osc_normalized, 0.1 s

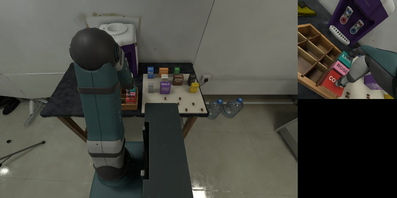R 66 -478 875, -1 -1 -100, 0 -100 1, 84, tips 15 -3 125, 24 95 125, 7 96 125. Base. Head -90 52. Camera -60 98 1533, 0 -61 -79, -100 0 0

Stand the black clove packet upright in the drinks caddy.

[0.000, -0.019, 0.081, 0.000, 0.000, 0.000, -0.73, 0.000, 0.000, 0.000, 0.000, 0.000, 0.000, 0.000, 0.000, 0.000, 0.000, 0.000, 0.000, 0.000, 0.000]
